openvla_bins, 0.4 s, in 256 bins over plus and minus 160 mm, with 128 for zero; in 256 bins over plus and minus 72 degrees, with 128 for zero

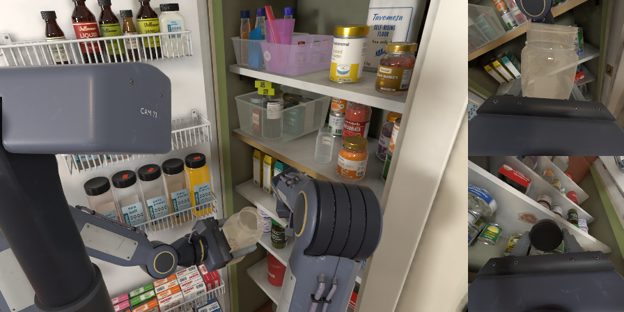R 208 194 846, 35 56 75, -93 7 37, 64. L 25 198 717, 82 -8 56, 42 76 -50, 70. Camera 1648, -4 -88 -47

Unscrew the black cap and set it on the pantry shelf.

169 157 151 138 155 159 126 128 128 128 128 128 128 139
